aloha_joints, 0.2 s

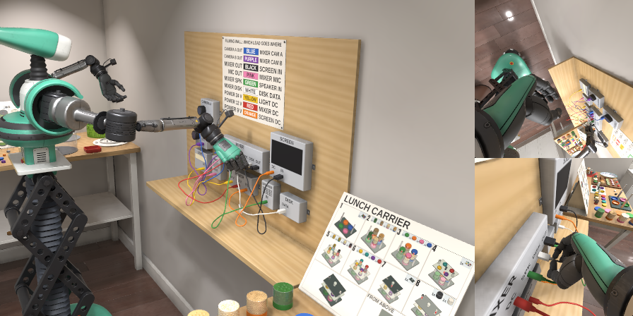R joints 78 66 -84 82 43 -71 127, 594 -508 214, 52 6 -85, 0 -100 -7, 0, tips 18 37 106, 19 57 108, 7 43 74, -10 40 66, -21 39 59. L joints -21 83 44 120 117 -75 134, 406 253 408, 35 -91 -21, -10 -25 96, 20, tips 15 -29 124, 21 -64 125, 4 -65 125, -12 -65 122, -28 -67 109. Torso joints 390. Base. Camera -301 -1935 737, 50 82 -28, 85 -52 1
[-0.375, 1.456, 0.759, 2.095, 2.040, -1.308, 2.335, 0.21, 0.015, -0.029, 0.124, 0.021, -0.064, 0.125, 0.004, -0.065, 0.125, -0.012, -0.065, 0.122, -0.028, -0.067, 0.109, 1.361, 1.150, -1.457, 1.426, 0.745, -1.236, 2.221, 0.00, 0.018, 0.037, 0.106, 0.019, 0.057, 0.108, 0.007, 0.043, 0.074, -0.010, 0.040, 0.066, -0.021, 0.039, 0.059, 0.390, 0.000, 0.000, 0.000]

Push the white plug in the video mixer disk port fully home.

[-0.375, 1.456, 0.759, 2.095, 2.040, -1.309, 2.335, 0.21, 0.015, -0.029, 0.124, 0.021, -0.064, 0.125, 0.004, -0.065, 0.125, -0.012, -0.065, 0.122, -0.028, -0.067, 0.109, 1.361, 1.150, -1.458, 1.426, 0.745, -1.236, 2.221, 0.00, 0.018, 0.038, 0.106, 0.019, 0.052, 0.108, 0.007, 0.043, 0.074, -0.010, 0.040, 0.066, -0.021, 0.039, 0.059, 0.390, 0.000, 0.000, 0.000]
